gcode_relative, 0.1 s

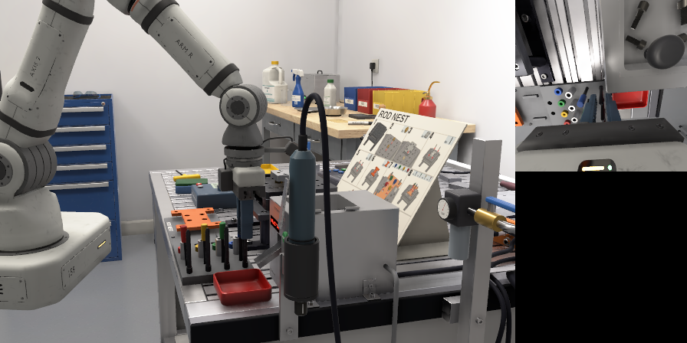R 517 -71 888, 0 0 -100, 34 -94 0, 16. Camera 627 -976 1190, -9 97 -21, 100 9 -1

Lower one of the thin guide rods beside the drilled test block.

G91 G1 X0.0 Y0.0 Z0.0 A0.0 B0.0 C0.0 S2.2
